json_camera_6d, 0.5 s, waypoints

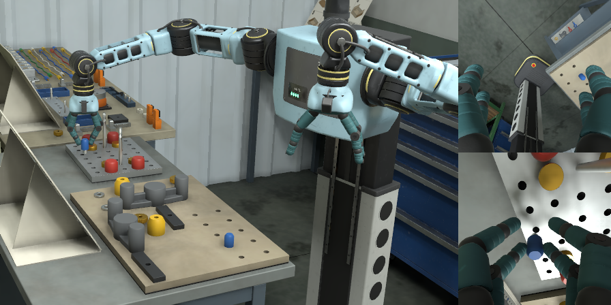R -421 -43 2226, -4 94 34, 98 -3 20, 30, tips 19 -23 131, 19 23 131, -19 18 134, -19 -17 134. L 187 -5 1475, -5 94 35, -97 -12 20, 112, tips 19 66 131, 19 -66 131, -19 -66 131, -19 66 131. Base. Camera 831, 5 -94 -35
{"right": {"position": [-0.421, -0.043, 2.226], "rotation": [-0.197, -0.341, 0.919, 0.980, -0.027, 0.199], "gripper": 0.030, "thumb": [0.019, -0.023, 0.131], "index": [0.019, 0.023, 0.131], "middle": [-0.019, 0.018, 0.134], "ring": [-0.019, -0.017, 0.134]}, "left": {"position": [0.187, -0.005, 1.475], "rotation": [-0.228, 0.327, -0.917, -0.972, -0.123, 0.198], "gripper": 0.112, "thumb": [0.019, 0.066, 0.131], "index": [0.019, -0.066, 0.131], "middle": [-0.019, -0.066, 0.131], "ring": [-0.019, 0.066, 0.131]}, "base": [0.000, 0.000, 0.000]}

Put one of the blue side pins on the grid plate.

{"right": {"position": [-0.422, -0.036, 2.229], "rotation": [-0.196, -0.346, 0.917, 0.979, -0.019, 0.202], "gripper": 0.030, "thumb": [0.019, -0.023, 0.131], "index": [0.019, 0.023, 0.131], "middle": [-0.019, 0.011, 0.132], "ring": [-0.019, -0.011, 0.132]}, "left": {"position": [0.188, -0.005, 1.475], "rotation": [-0.238, 0.330, -0.914, -0.970, -0.121, 0.209], "gripper": 0.112, "thumb": [0.019, 0.066, 0.131], "index": [0.019, -0.066, 0.131], "middle": [-0.019, -0.066, 0.131], "ring": [-0.019, 0.066, 0.131]}, "base": [0.001, 0.000, 0.001]}
